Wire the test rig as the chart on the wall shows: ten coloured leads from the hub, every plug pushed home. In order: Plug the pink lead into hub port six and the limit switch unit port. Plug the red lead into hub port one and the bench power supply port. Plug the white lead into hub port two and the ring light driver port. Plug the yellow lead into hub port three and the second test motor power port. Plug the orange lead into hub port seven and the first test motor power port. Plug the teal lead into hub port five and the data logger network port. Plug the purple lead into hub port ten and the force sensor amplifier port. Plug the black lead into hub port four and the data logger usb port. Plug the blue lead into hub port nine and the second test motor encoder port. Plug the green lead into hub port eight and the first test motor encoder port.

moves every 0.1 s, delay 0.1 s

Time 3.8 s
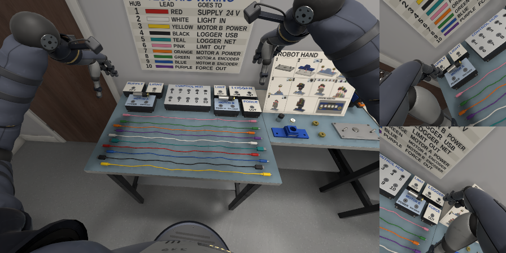C552 R551565359500600500512500599096t515488623i521606624m504606625r487607622l472604602e605556292 L426579361500600500488500401096t515512623i521394624m504394625r487393622l472396602e379577288 E507552

hold
R500497500 L500497500
R500491500e500491500 L500491500e500491500
R500482500e500482500 L500483500e500482500
R500476499e500477500 L500476499e500477501
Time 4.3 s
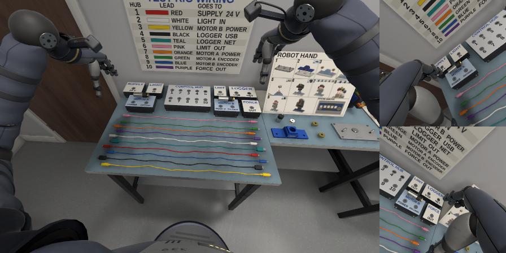C552 R551564359500600500512500599096t515488623i521606624m504606625r487607622l472604602e605555292 L426578361500600500488500401096t515512623i521394624m504394625r487393622l472396602e379577288 E507552

R500476499e499478501 L500475499e501478502
R500477500e499478501 L500477500e501479501
R500478500e500478500 L500478500e500478501
R500481500e500480500 L500481500e500481500
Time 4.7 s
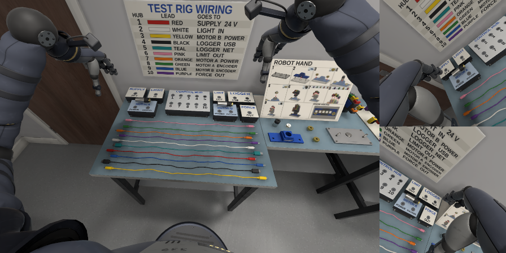C552 R551563359500600500512500599096t515488623i521606624m504606625r487607622l472604602e605555293 L426577361500600500488500401096t515512623i521394624m504394625r487393622l472396602e380576289 E507552

R500486500e501484499 L500486500e499483498
Re501491499 Le499490497
hold
hold
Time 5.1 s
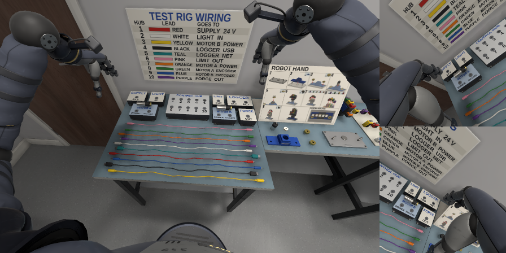C552 R551565359500600500512500599096t515488623i521606624m504606625r487607622l472604602e605556293 L426579361500600500488500401096t515512623i521394624m504394625r487393622l472396602e379577288 E507552

R500499500
hold
B500500501
L500499499 B500500510
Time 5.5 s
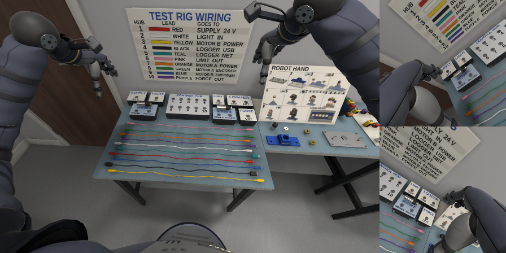C552 R551564359500600500512500599096t515488623i521606624m504606625r487607622l472604602e605555292 L426578361500600500488500401096t515512623i521394624m504394625r487393622l472396602e379577288 E507552

B500500524
B500500541
R497500501 L497500499 B500500554
R496500500 B500500564
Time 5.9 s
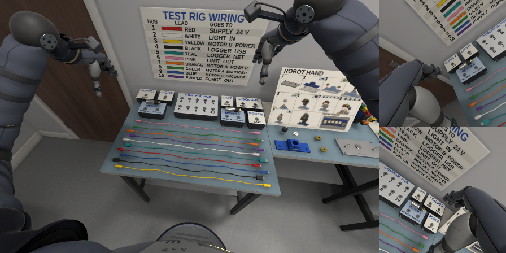C552 R551564359500600500512500599096t515488623i521606624m504606625r487607622l472604602e605555292 L426578361500600500488500401096t515512623i521394624m504394625r487393622l472396602e379577288 E507552

L498500499 B500500569
R499499499 L499500499 B500500570
B500500567
B500500559
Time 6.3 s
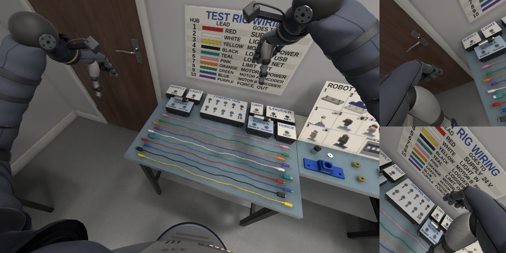C552 R551564359500600500512500599096t515488623i521606624m504606625r487607622l472604602e605555293 L425578360500600500488500401096t515512623i521394624m504394625r487393622l472396602e379577288 E507552

L501499500 B500500549
R502500500 B500500535
L502499500 B500500519
R503500499 L503500500 B504500505
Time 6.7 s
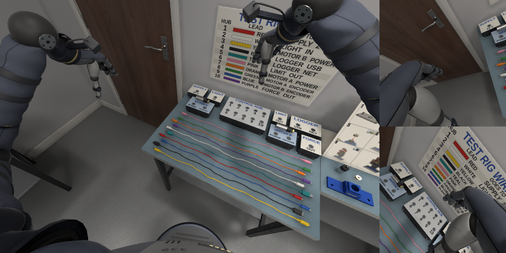C552 R551564359500600500512500599096t515488623i521606624m504606625r487607622l472604602e605555293 L426578360500600500488500401096t515512623i521394624m504394625r487393622l472396602e380577288 E507552

R503500499 L504500501 B515500499
B530500499
B543500500
L499504507 B552500500
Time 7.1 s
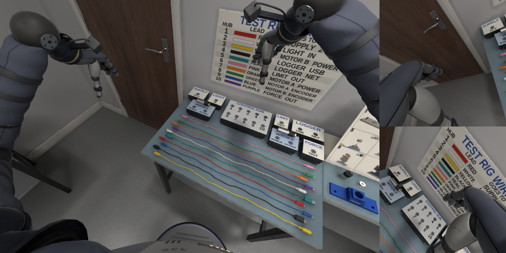C551 R551564359500600500512500599096t515488623i521606624m504606625r487607622l472604602e605555290 L426578361500600500488500401096t515512623i521394624m504394625r487393622l472396602e379577286 E507552

B555500500
B552500500
B544500500
B532500499
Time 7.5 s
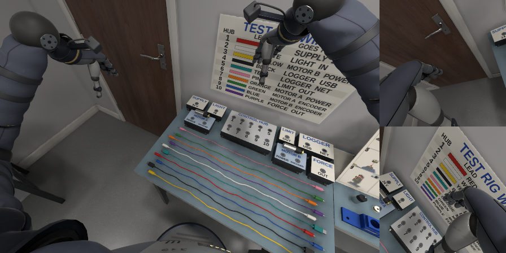C552 R551565359500600499512501599096t515488623i521606624m504606625r487607622l472604602e605555291 L426579360500600500488500401096t515512623i521394624m504394625r487393622l472396602e379577287 E507552

B517500499
B505500494
B499500481
R501498495 L501497496 B499500464
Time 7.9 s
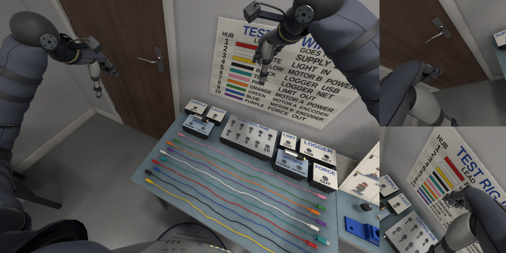C552 R551564359500600500512500599096t515488623i521606624m504606625r487607622l472604602e606555292 L426578361500600500488500401096t515512623i521394624m504394625r487393622l472396602e380577288 E507552

R504500499 L504499500 B499500449
B500500438
B500500433
R501499499 B500500433
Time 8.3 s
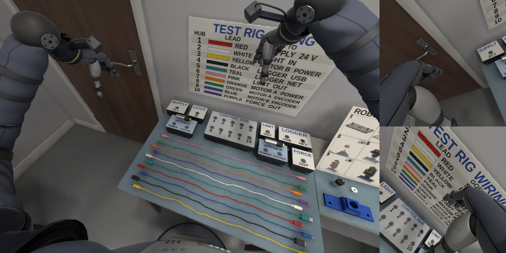C552 R551565358500600500512500599096t515488623i521606624m504606625r487607622l472604602e605555292 L426578361500600500488500401096t515512623i521394624m504394625r487393622l472396602e379577288 E507552

B500500438
B500500447
R499500500 B500500461
B500500478
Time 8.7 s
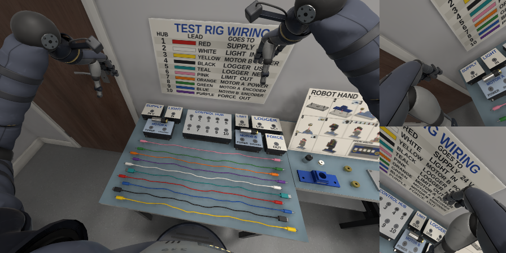C552 R552564359500600500512500599096t515488623i521606624m504606625r487607622l472604602e604555293 L426578361500600500488500401096t515512623i521394624m504394625r487393622l472396602e379577288 E507552

R497500501 L498500500
L497500499
hold
hold
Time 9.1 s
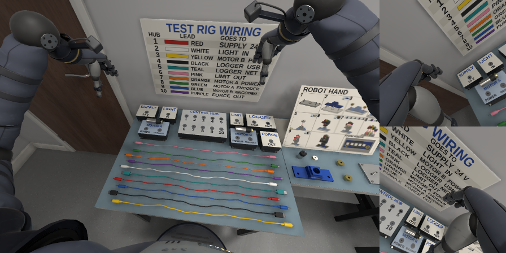C552 R551564359500600500512500599096t515488623i521606624m504606625r487607622l472604602e606555292 L426578361500600500488500401096t515512623i521394624m504394625r487393622l472396602e380577288 E507552

hold
L501500500
hold
hold
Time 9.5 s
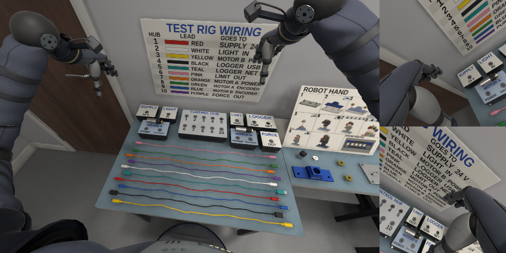C552 R551564359500600500512500599096t515488623i521606624m504606625r487607622l472604602e605555292 L426578361500600500488500401096t515512623i521394624m504394625r487393622l472396602e379577288 E507552

E499501
E491513
E479533
E470547
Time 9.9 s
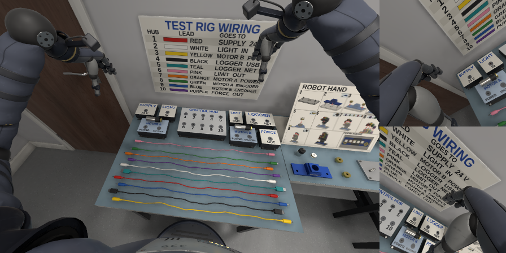C554 R547563361500600500509500600096t515488623i521606624m504606625r487607622l472604602e603554297 L422577359500600500491500400096t515512623i521394624m504394625r487393622l472396602e378576285 E505554

E473543
hold
hold
hold
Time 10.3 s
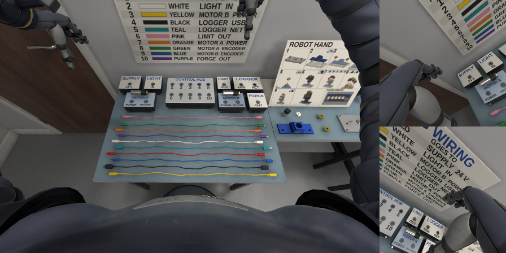C563 R535561368500600500500500600096t515488623i521606624m504606625r487607622l472604602e597552309 L410575354500600500500500400096t515512623i521394624m504394625r487393622l472396602e373574277 E500563

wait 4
Lm500502500
Li498500500m500519499r500511501l500502501
Li496500500m500544485r500542494l502524507
Li495500500m501555462r502564467l506554496
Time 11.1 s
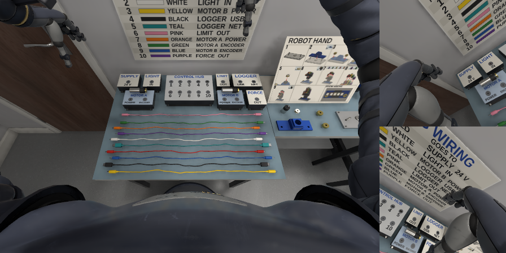C563 R535561368500600500500500600096t515488623i521606624m504606625r487607622l472604602e596552309 L410575354500600500500500400096t515512623i520394624m504406625r487400622l472398603e373574276 E500563

Lm502541456r503551448l507561468
Li498500500m502518469l504538454
Lm501504487r501504479l502511463
Lm500501493l500500484
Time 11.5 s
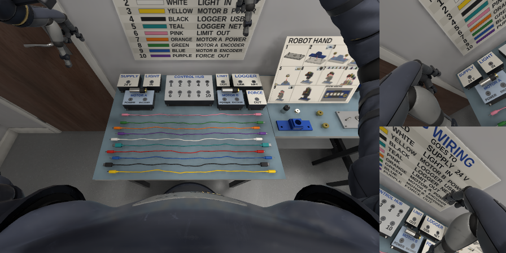C563 R535561368500600500500500600096t515488623i521606624m504606625r487607622l472604602e596552309 L410575354500600500500500400071t515512623i516396624m506456580r490460572l478462569e373574276 E500563

Lr500500495l501500494
Rm500498500
Ri498500500m500481499r500489501l500498501 Lr500499497
Ri496500500m500456485r500458494l502476507
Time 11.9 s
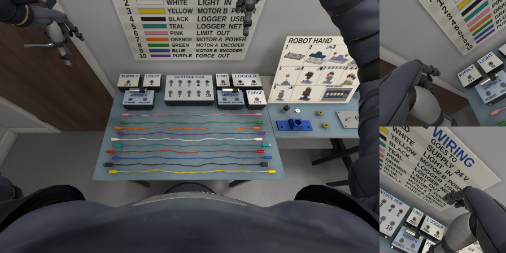C563 R535561368500600500500500600096t515488623i521606624m504605625r487606622l472604602e596552309 L410575354500600500500500400072t515512623i516395624m506456575r490460567l479461559e373574276 E500563

Ri495500500m502445462r502437467l506446496
Rm502459456r503449447l507439468
Ri498500500m502482469r502476456l504462454
Rr501496479l502489463
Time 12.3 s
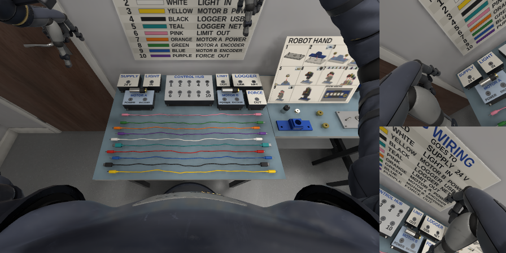C563 R535561368500600500500500600072t515488623i516604624m506546585r490540580l478542587e596552309 L410575354500600500500500400072t515512623i516395624m506456575r490460567l479461559e373574276 E500563

Rm500499493l500500484
Rr500501495l501500494
Rr500501496
R497502500500500502500r500500498
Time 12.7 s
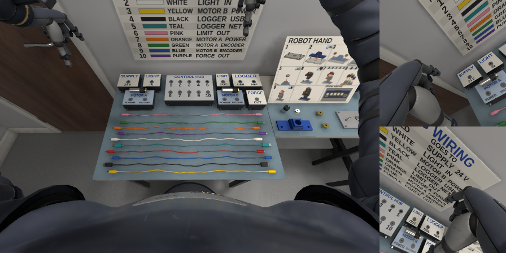C563 R535561368500600500500500600072t515488623i516605624m506544575r490540568l479539560e596552309 L410575354500600500500500400072t515512623i516395624m506456575r490460567l479461559e373574276 E500563

R493505499499500504500r500500499
R489507499498500507500e501504499
R485510498498499511500e502506498
R481512497497500514500e503509497
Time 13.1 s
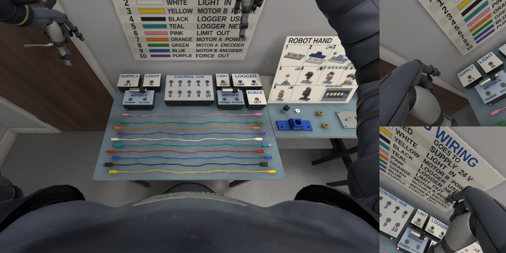C563 R530563368490599498499502600072t515488623i515605624m506543575r490540566l479539559e597554309 L410575354500600500500500400072t515512623i516395624m506456575r490460567l479461559e373573276 E500563

R477514495496500517500e504510496
R473514493494501520500e505511495
R470514491492502523500e503515495
R467513489490503526500e503518494
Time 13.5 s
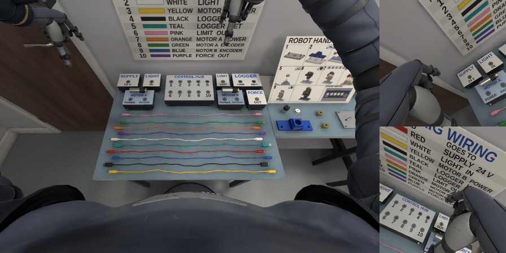C563 R519568365466594491499509600072t515488623i515605624m506543575r490540566l479539559e598559307 L410575354500600500500500400072t515512623i516395624m506456575r490460567l479461559e373573276 E500563

R466511486488504529500e505519492
R465507484485505531500e506518491
R466503483482506534500e504519491
R469499483478508536500e506520489
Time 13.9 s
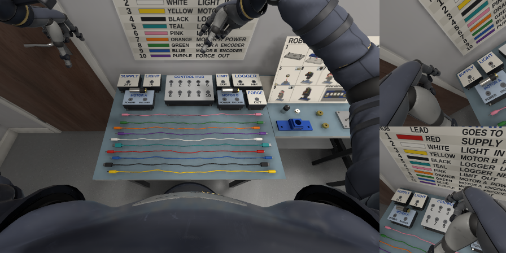C563 R502572358429567478497528596072t515488623i515606624m506543575r490540566l479539559e600567304 L410575354500600500500500400072t515512623i516395624m506456575r490460567l479461559e373574276 E500563

R473495484474509537500e506522487
R477490487471511539500e506521486
R483486491467512540500e506521485
R490482497465512541500e504521486
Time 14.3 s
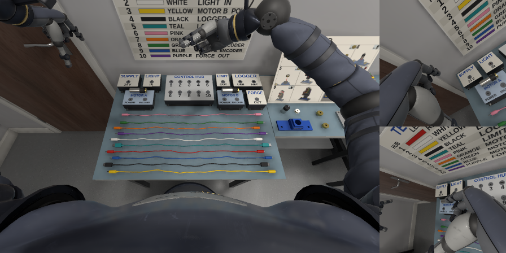C563 R490566352403509476486560579072t515488623i515606624m506543575r490540566l479539559e602576298 L410575354500600500500500400072t515512623i516395624m506456575r490460567l479461559e373574276 E500563

R494475505465512542500e500521488
R498469512465512544500e494521492
R505468518465511545500e491521493
R514473523464510546500
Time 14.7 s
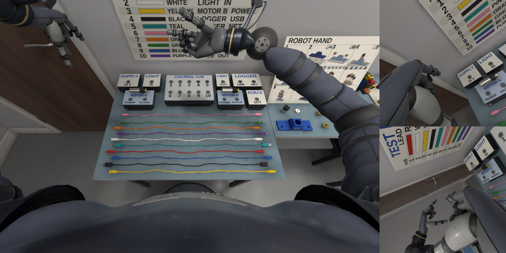C563 R489552356418443506452574547072t515488623i515606624m506543575r490540566l479539559e600584295 L410575354500600500500500400072t515512623i516395624m506457575r490460567l479461559e373573276 E500563

R522481526464510546500
R529492528463509547500e490520492
R534502528464509547500e489521492
R537513527465509548500e488522490
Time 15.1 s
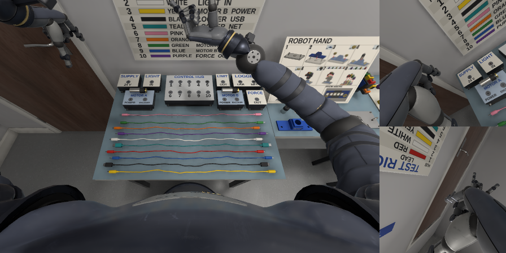C563 R501545370472421554413545522072t515488623i515606624m506543575r490540566l479539559e596593291 L410575354500600500500500400072t515512623i516395624m506457575r490460567l479461559e373574276 E500563

R539525525466510547500e488520490
R540534520468511546500e488519489
R539543515470512545500e489519488
R542548510473515542500e490518487
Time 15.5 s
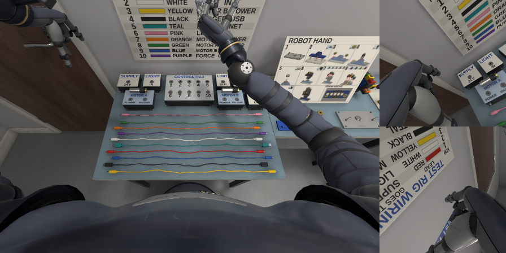C563 R520559381528458587404491526072t515488623i515606624m506543575r490540566l479539559e592601286 L410575354500600500500500400072t515512623i516395624m506456575r490460567l479461559e373574276 E500563

R549552505476520536500e492517485
R555555500477523529500e494516483
R556556493477525524500e496515482
R553556485478525520500e496513482
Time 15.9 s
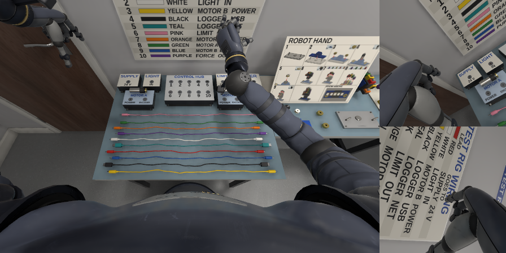C563 R543584382561512578430463561072t515488623i515606624m506543575r490540566l479539559e590607279 L410575354500600500500500400072t515512623i516395624m506457575r490460567l479461559e373574276 E500563

R547555479479524517500e496512483
R540552475480522515500e496511484
R534547472481520513500e497510485
R528541470483519511500e497508487
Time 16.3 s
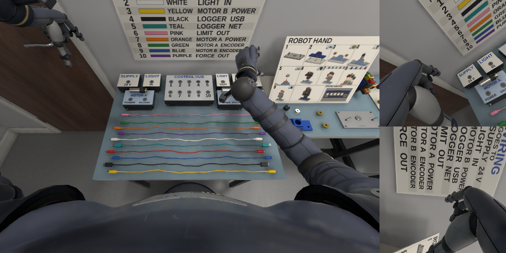C563 R565611370575552541468474591072t515488623i515606624m506543575r490540566l479539559e589612271 L410575354500600500500500400072t515512623i516395624m506457575r490460567l479461559e373574276 E500563

R523536470485517509500e497507488
R519530472486514508500e498505489
R515525476488512507500e498504491
R511519479490510505500e498504494
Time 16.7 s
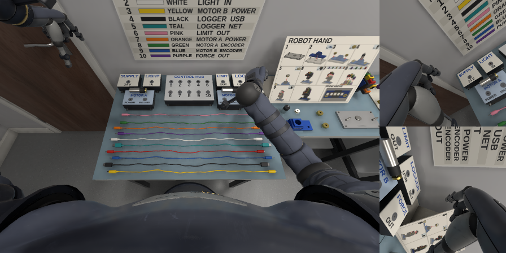C563 R573624358573566515489490599072t515488623i515606624m506543575r490540566l479539559e588614266 L410575354500600500500500400072t515512623i516395624m506456575r490460567l479461559e373574276 E500563

R507515483492507503500e498503495
R504509488495505502500e499502497
R503505494497503501500
R501502498
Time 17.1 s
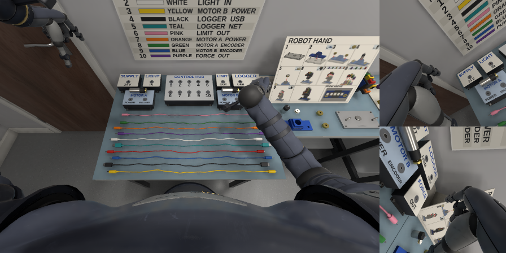C563 R575630351571570501499499600072t515488623i515606624m506543575r490540566l479539559e588615265 L410575354500600500500500400072t515512623i516395624m506456575r490460567l479461559e373574276 E500563

hold
R500500500
hold
Rt500504501i500496501 L501502500500500501500t500496501i500504501
R501502500t500512501i500489501 L502512499500500504500t500488501i500511501
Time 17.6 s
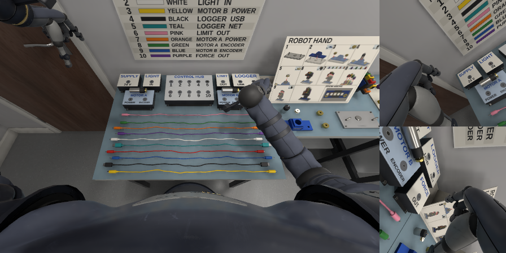C563 R575630351571570500499500600070t515489623i515604624m506543575r490540566l479539559e588615265 L410575354500600500500500400070t515511623i516396624m506457575r490460567l479461559e373574277 E500563

R501505500t500511501i500489501 L504523498500500508500t500489501i500511501
R502507499501500500500t500513500i500486500 L506533497500499511500t500487500i500514500
R502509499t500512500i500487500 L507540497500499514500t500488500i500513500
R503510500501500500500t500513500i500487500 L508547497501499516500t500487500i500513500
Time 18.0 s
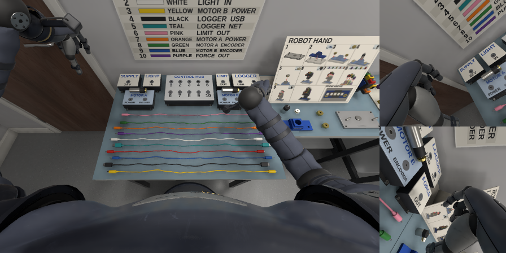C563 R576633351571571501499499600046t515505624i516587625m506543575r490540566l479539559e589616263 L412588353484599500501500400046t515495624i516413625m506457575r490460567l479461559e374577274 E500563

R503511500t500513500i500487500 L509551497501499518500t500487500i500513500
R503511500501500501500t500512500i500488500 L509554496500499518500t500488500i500512500
R503512500t500510500i500488500 L509554496500499518500t500490500i500512500
R503511500501500500500t500509500i500489500 L509555496501499519500t500491500i500511500
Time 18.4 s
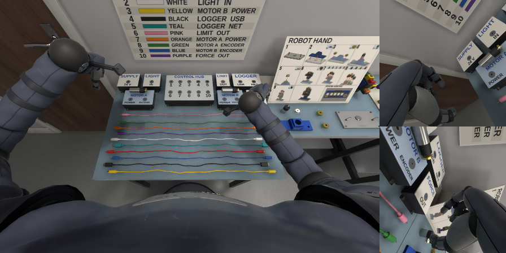C563 R577638351570571502500498600023t515519624i516572625m506543575r490540566l479539559e589616261 L414611352459591500503501400023t515481624i516428625m506457575r490460567l479461559e378586274 E500563

R503511499t500509500i500496500 L509554496501499519500t500491500i499504500
R503511499501499500500t500503500i499496500 L508551497500500517500t500496500i499504500
R503510500t500504500 L507547497500500516500t500494498i500508498m500500499r500500499
R502508500t500502499i500496499 L506540497501499514500t500498500i500502500m501500500
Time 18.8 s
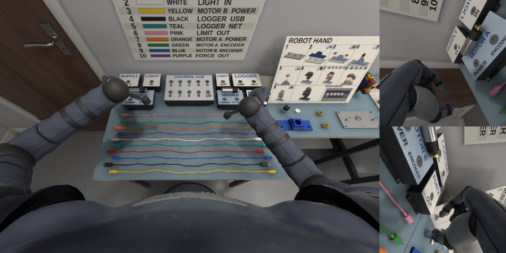C563 R579643351570571503499497600014t515526625i515566625m506543575r490540566l479539559e590616259 L417632350437577499503502400012t515473624i515435625m506457574r490460566l479461559e386596274 E500563

R501506500t501512497i502488497m500500497r500500498l500501499 L505533497501499510500t500492498i501507498m500500499e515512503
R501505500t500503499i500497499m500500499r500500499l500501500 L504527498500500506500t501483495i502515495m500500497r500500497l500500498
R501505500t500508498i501493498m500500498r500500498l500500499 L502521499t500499500i500501500m500499500r500499500l500499500
Rt499496502i499506502m500500502r500500501l500500501 L501512499t501496499i501504499m500500499r500499499l500499499
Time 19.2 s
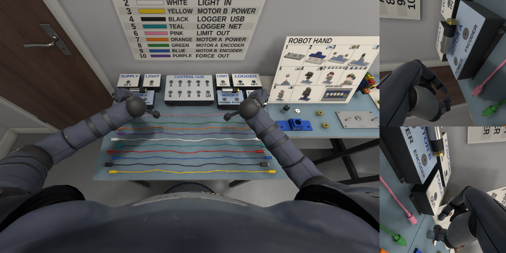C563 R579645351570571503499497600003t516533623i516559624m506543573r490540565l479540559e589617258 L418645350429570499504503400000t516461621i517447622m506457572r490460564l479461558e391600275 E500563

Lt499510503i498489503m500500502r500500502l500500502
Rl500500501 L500500500
L500500500
R500502500500500499500t500499500 L500502500
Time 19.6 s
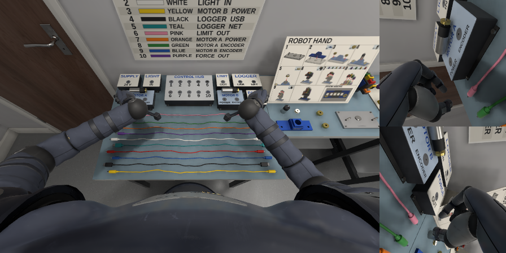C563 R579646351571571503499497600009t515530625i516564626m506543575r490540566l478539559e590617258 L418646350429570499504503400009t515470624i515437625m506456574r490460566l479461560e392601275 E500563

R499513500500501494500 L501513500500501506500
R498525500500501489500 L502525500500502512500
R498528500500500488500 L502528500500502512500
R498525500500500490500 L501524501500501509500
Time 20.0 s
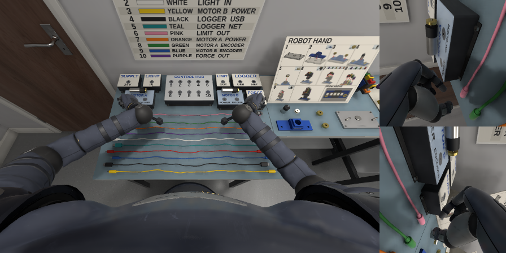C563 R579654351579561502499497600009t515529625i516564626m506543575r490540566l478539559e586618258 L419654350421561501501503400010t515471624i515436625m506456574r490460566l479461560e397604275 E500563

R499520500 L501520500500501505500
R499515500 L501516500
R500514501499500500500i500502500 L500516500i500498501
R501508503 L499508503
